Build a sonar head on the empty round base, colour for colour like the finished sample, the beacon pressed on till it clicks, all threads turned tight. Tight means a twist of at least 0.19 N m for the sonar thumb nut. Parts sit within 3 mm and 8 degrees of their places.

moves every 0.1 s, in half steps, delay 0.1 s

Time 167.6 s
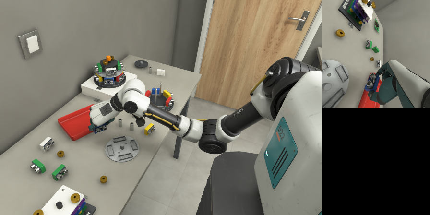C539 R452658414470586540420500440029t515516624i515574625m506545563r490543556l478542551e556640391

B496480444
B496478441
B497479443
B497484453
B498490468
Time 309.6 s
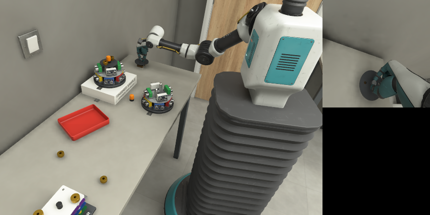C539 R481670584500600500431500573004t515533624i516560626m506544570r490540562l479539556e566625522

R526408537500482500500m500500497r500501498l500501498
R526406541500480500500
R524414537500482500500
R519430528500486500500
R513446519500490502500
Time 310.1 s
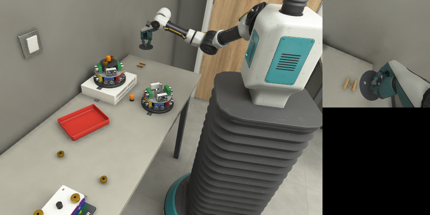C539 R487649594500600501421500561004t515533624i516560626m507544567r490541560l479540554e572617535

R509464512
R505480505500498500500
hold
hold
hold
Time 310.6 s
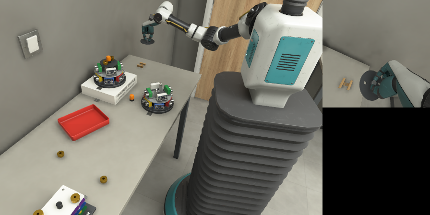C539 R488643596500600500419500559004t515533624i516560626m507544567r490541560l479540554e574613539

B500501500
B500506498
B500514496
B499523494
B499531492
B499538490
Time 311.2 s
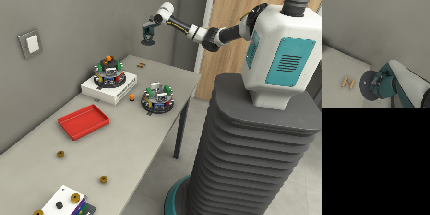C539 R489644593500600500420500559004t515533624i516560626m507544567r490541560l479540554e574613534

B500544489
B500549487
R502498500 B499555485
B499559484
B499563484
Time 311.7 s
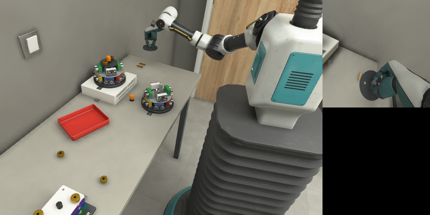C539 R494644573500600500422500563004t515533624i516560626m507544567r490541560l479540554e576613510

B500567483
Rt501506499 B500570482
B500570481
B499572481
B499571481
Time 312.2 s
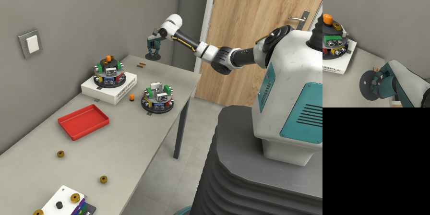C539 R499643543500600500427500568004t515533625i516560626m507544567r490541560l479540554e577613476

B499570482
B500568482
B500566482
B499561483
B499558485
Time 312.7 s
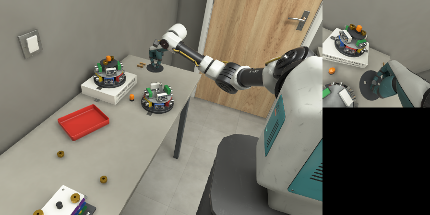C539 R502643509500600501432499573004t516533625i516560626m507544567r490541560l479540554e575613433

B499554486
B500547488
B500540490
B499535491
B499528492
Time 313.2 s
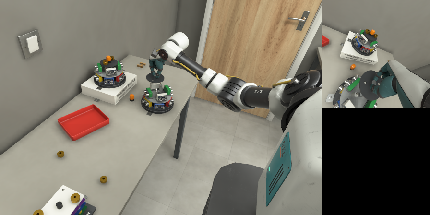C539 R503643488500600501436500577004t516533625i516560626m507544567r490541560l479540554e572613410

B500521494
B500512497
hold
hold
hold
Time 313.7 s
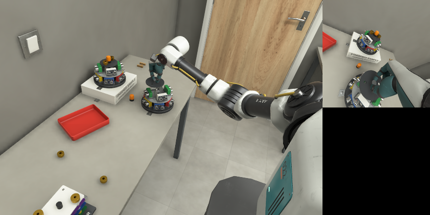C539 R503643481500600501437500578004t516533625i516560626m507544567r490541560l479540554e571612404

hold
hold
hold
hold
hold
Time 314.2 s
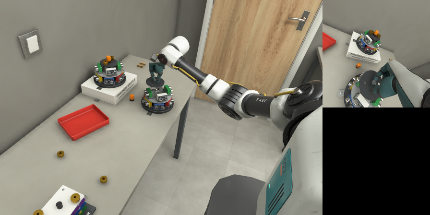C539 R503643482500600500437500578004t516533625i516560626m507544567r490541560l479540554e571613404

hold
hold
hold
R509494504500498500500
R515494513500494500500
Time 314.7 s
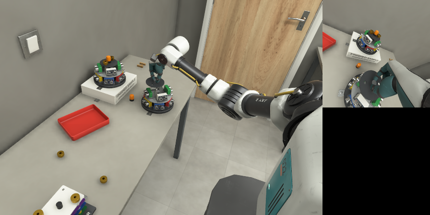C539 R503643482500600500437500578004t516533625i516560626m507544567r490541560l479540554e571613404

R522502521500492500500
R524514523500490500500
R518520514
R509520504
R501510498
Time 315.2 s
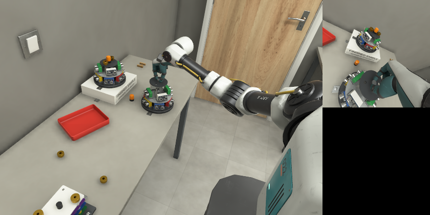C539 R508646487500600500432500573004t516533625i516560626m507544567r490541560l479540554e573610406

R501502496502500500500
hold
hold
hold
R503500497499498502500
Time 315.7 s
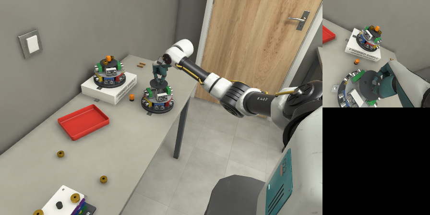C539 R508648487500600501432500573004t516533625i516560626m507544567r490541560l479540554e573611406

R503506497497496505500
R503506497497496503500
R503504497
R501502496
R501504496
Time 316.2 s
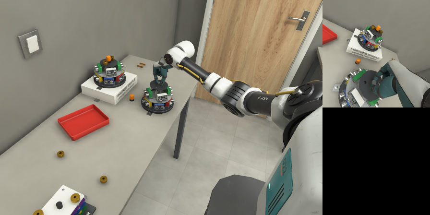C539 R508650487498600499430500572004t516533625i516560626m507544567r490541560l479540554e574611406

R501502496
R501502498
hold
hold
hold
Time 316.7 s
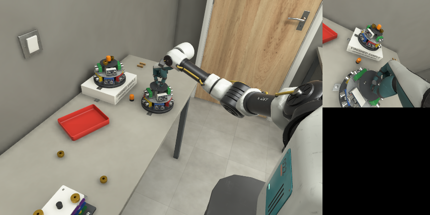C539 R508652487498600499430500572004t516533625i516560626m507544567r490541560l479540554e573611406

hold
hold
R501494496
hold
hold
R501496496
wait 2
R501500496
R501504496
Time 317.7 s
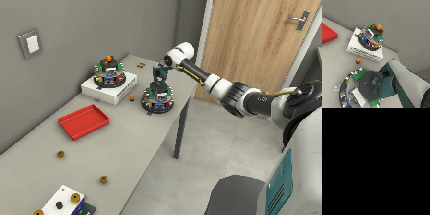C539 R508652487498600499430500572004t516533625i516560626m507544567r490541560l479540554e573611406

R501506496
R501502498
R501500498
hold
hold
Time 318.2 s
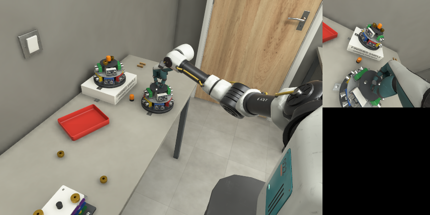C539 R508654487498600499430500572004t516533625i516560626m507544567r490541560l479540554e573612405

hold
Rt500503499i500497499
Rt501500500i500499500
Rt500498500i500502500
Rt500496500i500504500
Rt500495500i500506500m500500502r500500502l500500501
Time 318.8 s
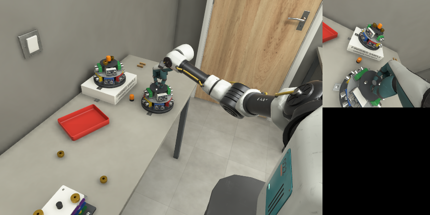C539 R508654487498600499430500572006t516532625i516562626m507544567r490541560l479540554e573612405

Ri499504500m500499503r500499503l500499502
Rm500498504l500498503
Rt499500500m500499504r500499503
R501488494m500500502l500500502
R500474490500498500500m500500502r500500502
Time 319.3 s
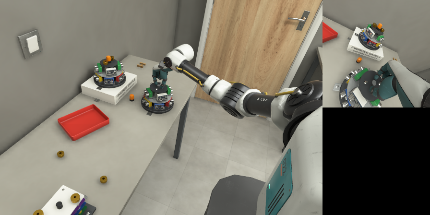C539 R508654487498600499430500572012t515527625i515566626m507542572r491540564l479538557e573612405

R494464475500490500500m500501502l500500502
R484462452500480500500r500501501l500500502
R474468426500470500500r500501501
R465474406500462500500
R461482392500456500500
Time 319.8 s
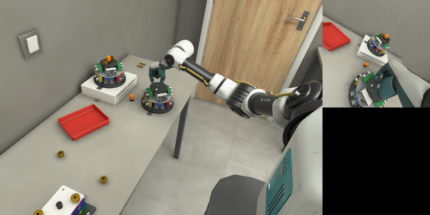C539 R504646476499600499420500559012t515528625i515566626m507543574r491540566l478539560e579612406

R458488387500454500500
R457494383500452500500
R455498383498452500500
R455500381498450500500
R455502383500450500500
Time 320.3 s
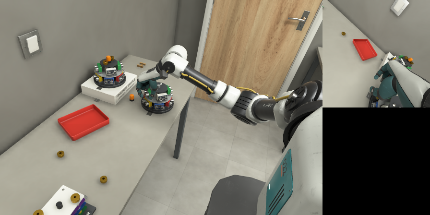C539 R493645447500600499402500522012t515528625i515566626m507543574r491541566l478539560e583616403

R455506383500452500500
R455508383500452500500
R455510383500452500500
R458512387500452500500
R456516387498454500500
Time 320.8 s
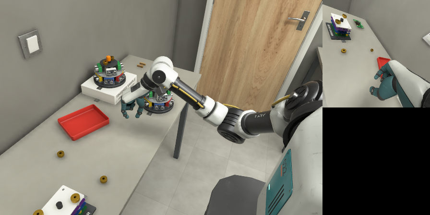C539 R481648417500600500402500478012t515528625i515566626m507543574r491541566l478539560e571627391

R458518387500454500500
R457522385500452500500
R458526387500454500500
R459532391500456500500
R462538394500456500500
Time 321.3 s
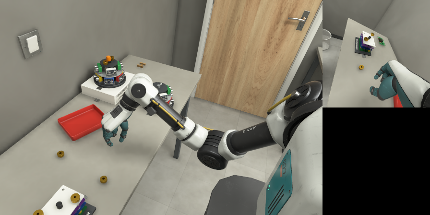C539 R470654388500600500420500441012t515528625i515566626m507543574r491541566l478539560e553636371

R467542407500460500500
R471546425500468500500
R481548447500480500500
R491542471500490500500
R499528488
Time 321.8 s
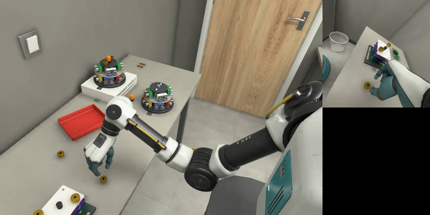C539 R463667369501600499439500421012t515528625i515566626m507543574r491541566l478539560e541636353

R501512496
R500500498500500502500
hold
R501496498
R502498500t500495500i500504500
R501508504t500492500i500508500
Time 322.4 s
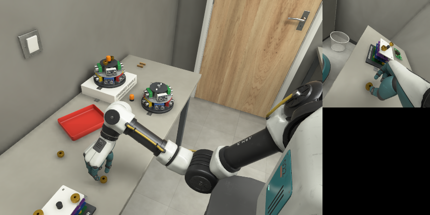C539 R463670368500600499440499420012t515528625i515566626m507543574r491541566l478539560e542637351

R499522506502500500500
R501530504
R500532500
R501528498
R501520498
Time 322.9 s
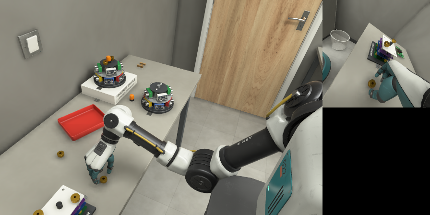C539 R463676369500600500440500420024t515520625i515574626m507543574r491541566l478539560e542637352

R501508498
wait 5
R500498498
hold
hold
hold
Rt500508500i500494500
hold
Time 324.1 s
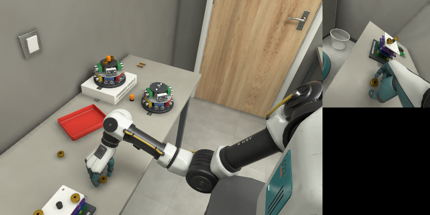C539 R463679369500600500440500420024t515520625i515574626m507543574r491541566l478539560e542637352

Rt500507500i500493500
Rt500506500i500493500
Rt500505500i500493500
Rt500501499i500497499
Rt501505498i501494498l501500499
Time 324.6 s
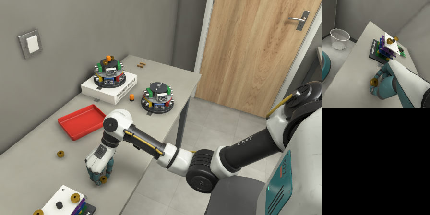C539 R463679369500600500440500420011t515529625i515565626m507543574r491541566l478539560e542637352

Rt501510497i501490497m500500497r499500497l501500497
Rt502513497i502489497
Rt501513497i502489497m500500497r500500497l501500497
R502488500i502489497m500500497r500500497l501501497
R502470501t501510497i501490497m500500497
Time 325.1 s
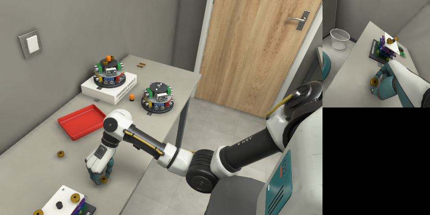C539 R463679369500600500440500420009t515530624i515564625m507543571r490540563l479539557e542637352

R509452512500502500500t501506498i501494498m500500497r500500497l500500498
R518436531500506500500t500505499i500495499m500500497r500501497l500501498
R529428553500510500500m500501498r500501498
R541420574500514500500l500501500
R548422587500516500500t501507498i501493498
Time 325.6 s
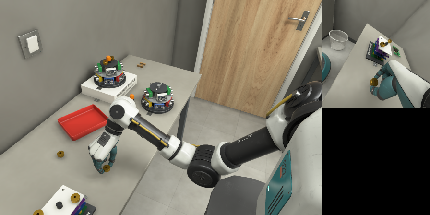C539 R466667376500600500437500422010t515529624i515565626m507544566r490541559l479540553e545637358

R552422594500516500500t501508498i501492498r500501499
R548430587500516500500t501509498i501491498m500500498l500501499
R543438574500514500500t501510497i502490497r500501498l500501498
R533448560500512498500t501511497i502489497m500500498
R525460543500508500500t501512497i502488497
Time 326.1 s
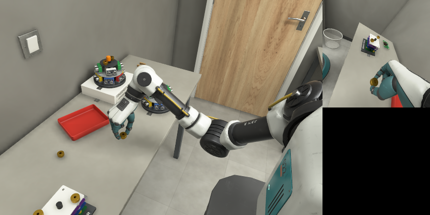C539 R478649399500600500427500432010t515530624i515564626m507545564r490542558l478541552e557631382

R514474525500506500500m500501499r499501499l500500499
R506488509t501508498i501492498
R502494500500500500500t500505499i500495499r499500500l501500500
Rm499499502r500499502l501499502
Rt501505499m499499503
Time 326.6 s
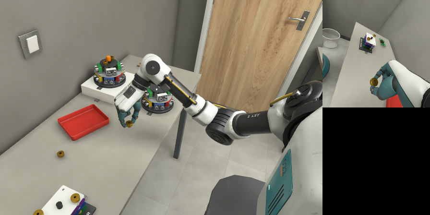C539 R481644405500600500424500435010t515530624i515564626m507545563r490543556l478542551e561627389

Ri501494498r500500502
B501494500
B503483500
B506472500
B508462499
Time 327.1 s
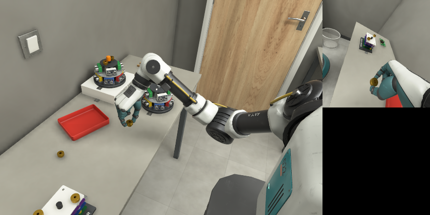C539 R482643407500600501424501435010t515529625i515565625m506544566r490542559l478541553e562627392

B509454499
B510449499
B511447500
B511448500
B510451499
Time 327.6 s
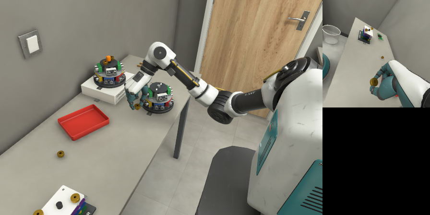C539 R487644434500600500424500435010t515529625i515565625m506544566r490542559l478541553e567627417

B509457499
B507465500
B505476500
B502487500
hold
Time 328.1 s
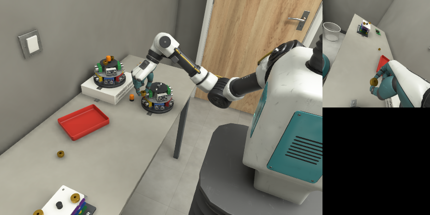C539 R491644456500600500424500435010t515529625i515565625m506544566r490542559l478541553e570627438

hold
hold
hold
hold
hold
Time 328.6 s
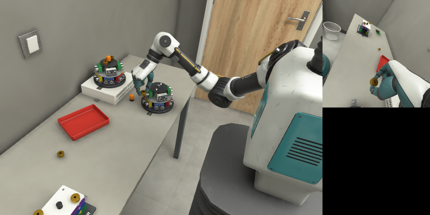C539 R491643455500600500424500435010t515529625i515565625m506544566r490542559l478541553e571627439

hold
Rt500506499m500500501r500499501l500500501
hold
hold
R509496510500502500500
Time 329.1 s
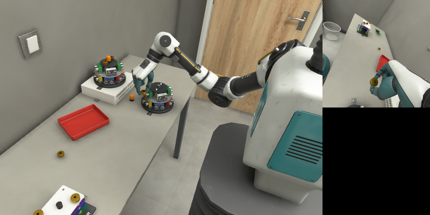C539 R491644456500600500424500435010t515529625i515565625m506544566r490541559l478541554e571627439

R517496527500504500500
R525496543500508500500
R532496556500510500500
R540496572500514500500
R545496584500516500500
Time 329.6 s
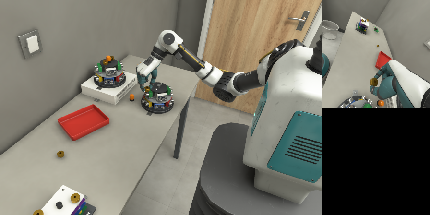C539 R495644464500600500421500439010t515530625i515565625m506544566r490541560l478541554e577623445

R549498591500516500500
R548502587500516502500
R543506576502514501500
R535510559502512500500
R524516539
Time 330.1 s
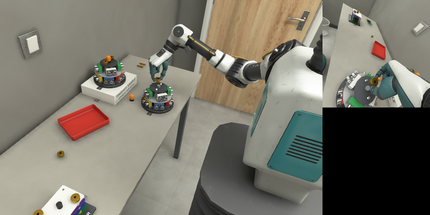C539 R507645487500600500413500451010t515530625i515565625m506544566r490541560l478541554e589613456

R513520521500504500500
R506512507
hold
R501496498502500500500
hold
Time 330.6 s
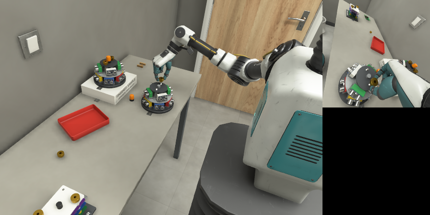C539 R510649493500600500411500454010t515530625i515565625m506544566r490541560l478541554e591611456

hold
R500504498500500498500
R500510498501500496500
R500510498
R500504500
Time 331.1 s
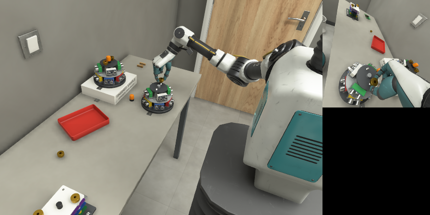C539 R510650493502600500411501454010t515530625i515565625m506544566r490541560l478541554e589612456

R500502498
R501502498
R501502498
R501502498500504500500
R501500496500520500500
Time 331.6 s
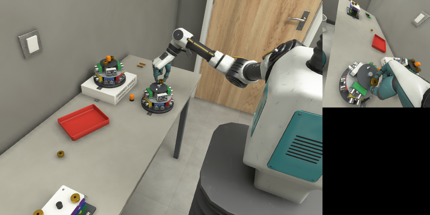C539 R510652494502600501411502454010t515530625i515565625m506544566r490541560l478541554e589613455

R501498498500540500500
R503498497500562500500
R503498497500578500500t501508498i501493499r500500499
R503498497500586500500t502509497i501492498m500500499r500501499l501500499
R501498496500590500500t502509497i501490497m500500498r500501498l501501498
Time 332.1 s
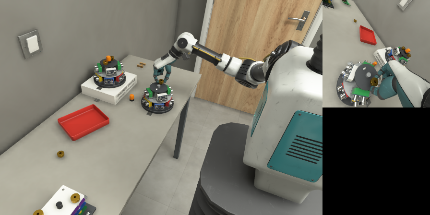C539 R511652494503600500400503493009t513530625i515565625m506544566r490541560l478541554e600613455

R501498496500592500500t503510497i502489497r500501498
R501498496502594500500t503511497i502488497m500501498r500501498l500501498
R501498496502596500500r500501498
R501496496500592500500i501489497
R501496496500584500500m500500499
